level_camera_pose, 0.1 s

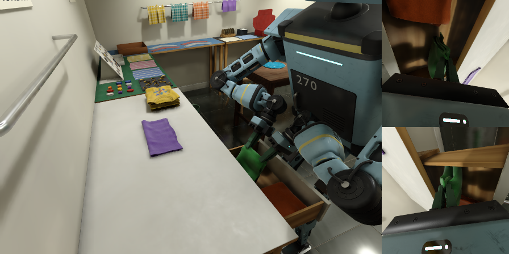R 226 563 660, -55 75 -36, 72 65 25, 6. L 261 562 571, -65 76 -6, -72 -64 -26, 6. Base. Camera 1349, -3 56 83, 100 5 0
R557641415445575464572565525006 L565640393435576494428436474006 B500500500

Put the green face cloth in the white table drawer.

R559643416451581467577558527004 L568642394441581496423443472005
